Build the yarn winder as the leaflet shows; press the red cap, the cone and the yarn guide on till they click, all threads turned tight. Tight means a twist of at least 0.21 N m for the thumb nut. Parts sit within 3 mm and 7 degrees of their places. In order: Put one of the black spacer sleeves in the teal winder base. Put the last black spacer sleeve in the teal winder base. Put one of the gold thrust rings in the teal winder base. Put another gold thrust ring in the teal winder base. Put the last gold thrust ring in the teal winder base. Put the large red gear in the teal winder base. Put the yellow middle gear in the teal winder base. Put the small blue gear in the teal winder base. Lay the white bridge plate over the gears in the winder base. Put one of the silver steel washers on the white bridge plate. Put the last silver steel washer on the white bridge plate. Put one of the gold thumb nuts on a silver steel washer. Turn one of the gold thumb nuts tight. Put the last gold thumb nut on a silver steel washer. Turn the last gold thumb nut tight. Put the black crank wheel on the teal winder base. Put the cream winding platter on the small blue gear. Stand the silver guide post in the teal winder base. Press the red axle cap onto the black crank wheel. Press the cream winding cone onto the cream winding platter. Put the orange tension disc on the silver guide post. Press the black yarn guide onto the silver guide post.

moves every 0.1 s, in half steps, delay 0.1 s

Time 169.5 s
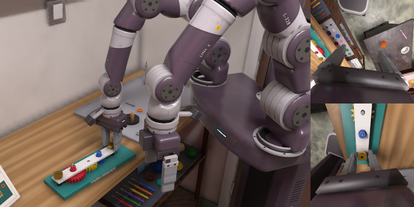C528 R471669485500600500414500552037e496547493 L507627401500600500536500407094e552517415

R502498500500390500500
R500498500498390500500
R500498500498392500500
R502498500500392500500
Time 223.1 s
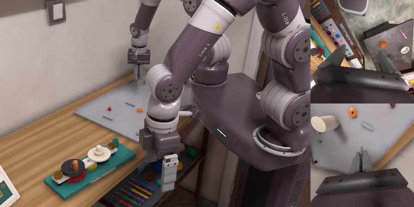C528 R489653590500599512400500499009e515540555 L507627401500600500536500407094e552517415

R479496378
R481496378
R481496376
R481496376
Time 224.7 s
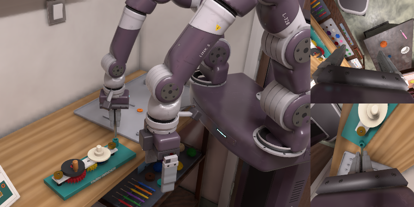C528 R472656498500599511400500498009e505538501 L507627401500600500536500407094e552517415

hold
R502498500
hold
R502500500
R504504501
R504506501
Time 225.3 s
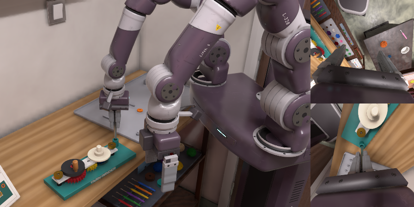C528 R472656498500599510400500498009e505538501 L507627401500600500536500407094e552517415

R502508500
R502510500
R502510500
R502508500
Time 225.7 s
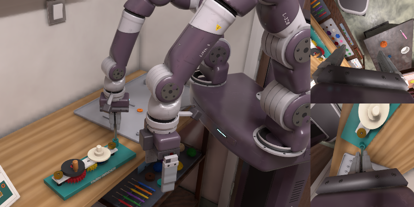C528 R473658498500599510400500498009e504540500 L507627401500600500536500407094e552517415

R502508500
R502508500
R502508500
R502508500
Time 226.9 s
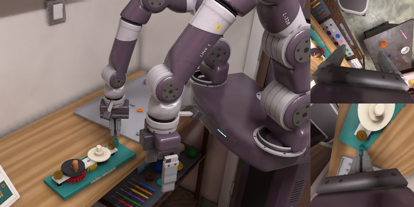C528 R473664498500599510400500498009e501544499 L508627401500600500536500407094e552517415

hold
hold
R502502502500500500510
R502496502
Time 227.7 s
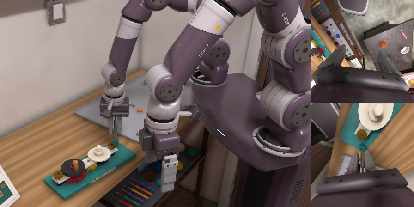C528 R473661498500599511400500497019e502542500 L507627401500600500536500407094e552517415

R497410526498494500500
R492422553498486500511
R484466584496474497500
R479514606496466497500
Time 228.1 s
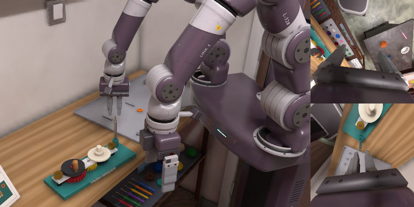C528 R472644504498600509400499492030e512530506 L508627401500600500536500407094e552517415

R478542612496464499500
R479550610498464500500
R481556608498464500500
R483558607498464500500
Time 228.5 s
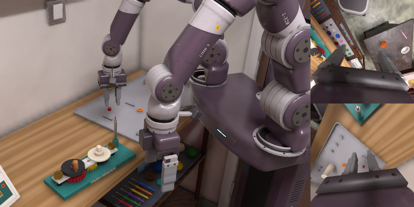C528 R467649524498600505405500470030e505535519 L507627401500600500536500407094e552517415

R483558607498464500500
R483558607498464498500
R484560603498466498500
R486556593498468500500
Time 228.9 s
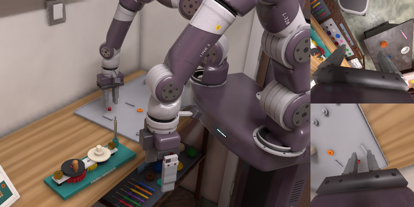C528 R463664549499600501418500442030e496547535 L507627401500600500536500407094e552517415

R490544571500478500500
R493530546502488500500
R498514522
hold
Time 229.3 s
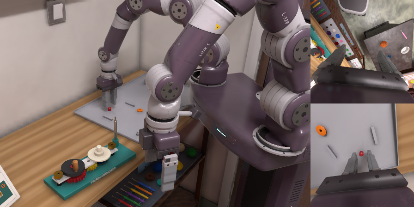C528 R460674565500600499429500430030e493558546 L507627401500600500536500407094e552517415

hold
hold
R500514500
R500528502
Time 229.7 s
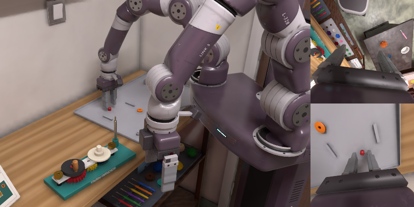C528 R460674566500600500429500429030e493559547 L507627401500600500536500407094e552517415

R502524500
R502514500
hold
hold
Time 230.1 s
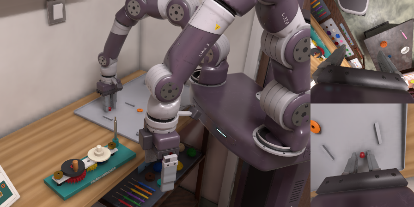C528 R459680566500600500429500429030e491563548 L507627401500600500536500407094e552517415

R502498498500498500470
hold
hold
hold
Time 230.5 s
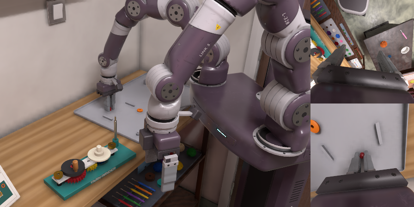C528 R459680566500600500430500429014e491564548 L507627401500600500536500407094e552517415

hold
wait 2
R500478490
R499460473
R493454440
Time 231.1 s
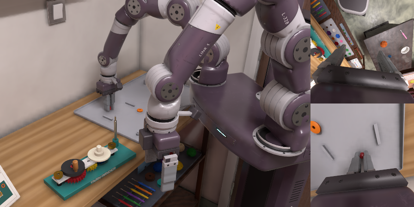C528 R459677565500600500430500429014e492562547 L507627401500600500536500407094e552517415

R488458406
R486466385500498500500
R485474377
R485478377498498500500
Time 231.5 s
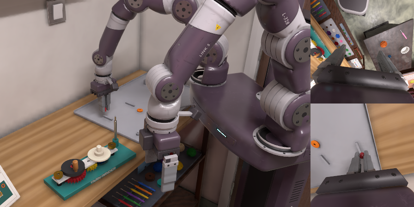C528 R457670548500600501430501428014e491553534 L507627401500600500536500407094e552517415

R485480377
R486482375498498500500
R484482375
R484482375498498502500
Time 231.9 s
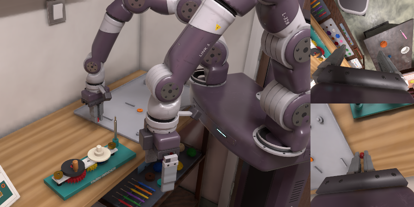C528 R453665518500600501431501427014e490550517 L507627401500600500536500407094e552517415

R484484375
R486484375496498499500
R484484375
R484486375498496500500
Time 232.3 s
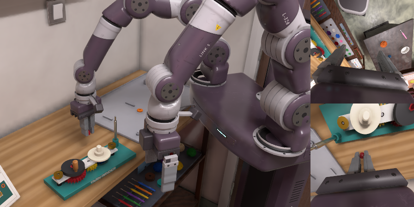C528 R449662491500600501432501426014e490549501 L507627401500600500536500407094e552517415

R484488375
R484492381
R486498391
R491508421498498502500
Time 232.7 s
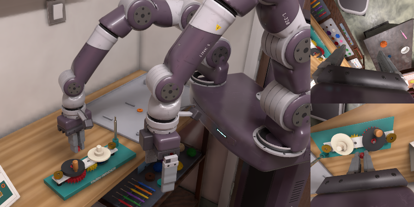C528 R445660464500600501433501425014e490554486 L507627401500600500536500407094e552517415

R495516452
R498512479
hold
hold
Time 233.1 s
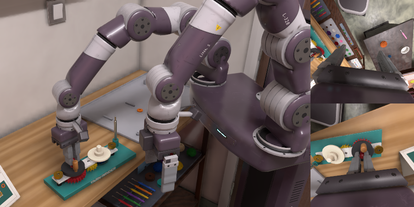C528 R444662455500600500434500425014e490559480 L507627401500600500536500407094e552517415

hold
R502498500
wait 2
R500500502
R500504502
R502508502
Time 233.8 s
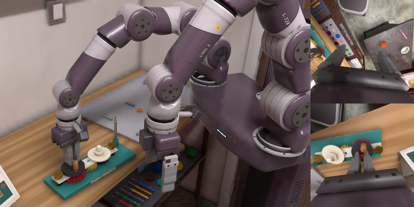C528 R444662455500600500434500425014e490559480 L507627401500600500536500407094e552517415

R502510500
R502510500
R502510500
R502508500
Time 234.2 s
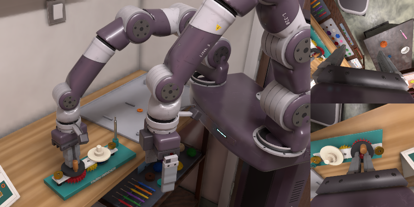C528 R444665455500600500434500425014e489561479 L507627401500600500536500407094e552517415

R502504500
hold
hold
R502506500
R502508500
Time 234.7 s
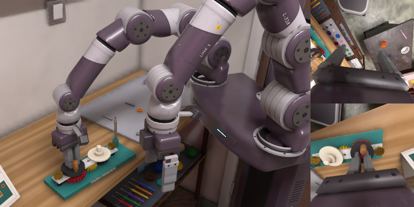C528 R444665455500600500434500425014e489561479 L508627401500600500536500407094e552517415

R502510502
R502512500
R502514500
R502516500
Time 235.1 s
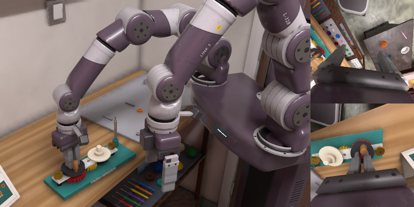C528 R444666455500600500434500425014e489562479 L508627401500600500536500407094e552517415

R502500500
hold
hold
hold
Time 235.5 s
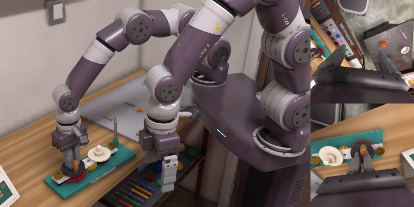C528 R444666455500600500434500425014e489562479 L507627401500600500536500407094e552517415

hold
hold
R502496500
R502492500
hold
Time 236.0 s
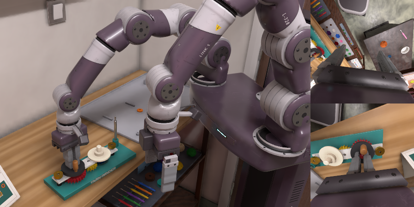C528 R444666455500600500434500425014e489561479 L507627401500600500536500407094e552517415

hold
R504498501
hold
hold
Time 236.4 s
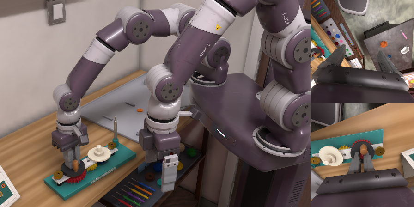C528 R444666456500600500434500425014e489561479 L507627401500600500536500407094e552517415

hold
R502498500
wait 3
R502498500500500502510
hold
R502498500500500500500
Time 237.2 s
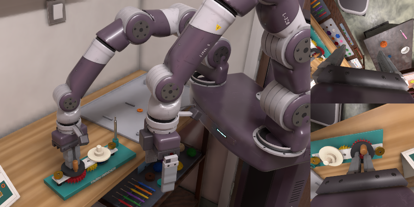C528 R444666455499600500434500425019e489561479 L507627401500600500536500407094e552517415

hold
hold
R502484502
R502460500
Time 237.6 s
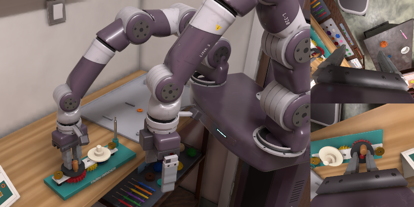C528 R444666455499600500434500425024e489561479 L507627401500600500536500407094e552517415

R506434509500500498500
R517412526500500498500
R531414551
R546432576
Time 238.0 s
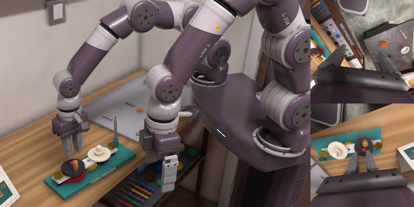C528 R445653458500600500434500425024e493551482 L507627401500600500536500407094e552517415

R557452595
R562470602500500498526
R565484606
R565492606502498498500
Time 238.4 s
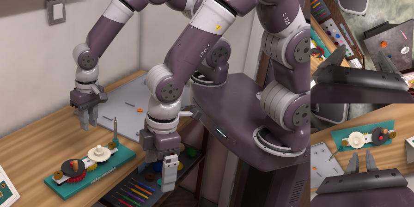C528 R456642476499600499434499425032e502536494 L508627401500600500536500407094e552517415

R565496606
R565496606
R567496607
R567498607
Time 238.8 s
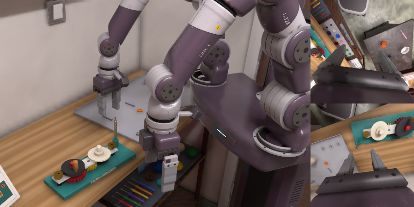C528 R469641499499600499435499424050e511528507 L507627401500600500536500407094e552517415

R565498606
R565498606502498498500
R565498606
R567498605
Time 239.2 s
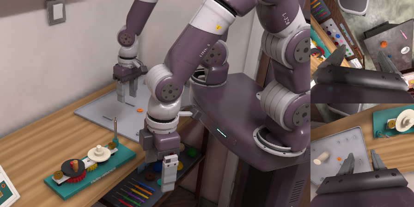C528 R483640522499600499435498424050e520524518 L507627401500600500536500407094e552517415

R567498605
R567500607
R565508606
R565518604503498496500
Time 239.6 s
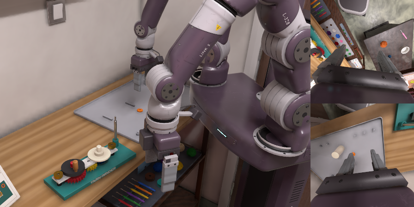C528 R497640545499600499436498424050e527523528 L507627401500600500536500407094e552517415

R561534595
R553554584
R537560560504500499500
R520554532
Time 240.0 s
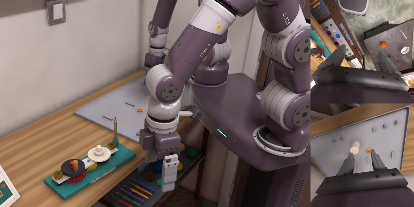C528 R508646563499600498436498423050e528528542 L508627401500600500536500407094e552517415

R510536510
hold
hold
hold
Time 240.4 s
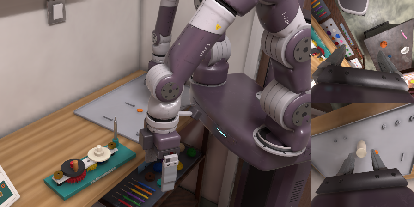C528 R511656570500600499436499423050e526534549 L507627401500600500536500407094e552517415

R502502500
R502518502
R503536505
R503546505
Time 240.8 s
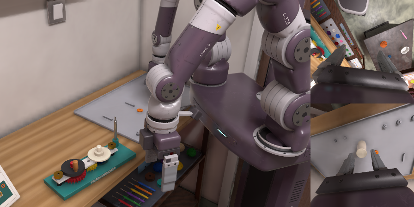C528 R512657570500600500436500423050e525535550 L508627401500600500536500407094e552517415

R502548500
R500534498
R500518498
R502506498
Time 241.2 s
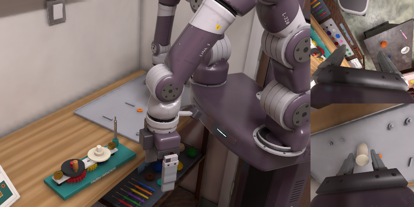C528 R512667570500600500436500423050e522543555 L507627401500600500536500407094e552517415

hold
hold
R502498498500500500472
hold
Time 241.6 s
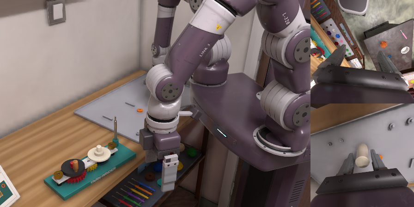C528 R512668570500600500436500423050e522544556 L507627401500600500536500407094e552517415

hold
hold
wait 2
R496480489
R488462475
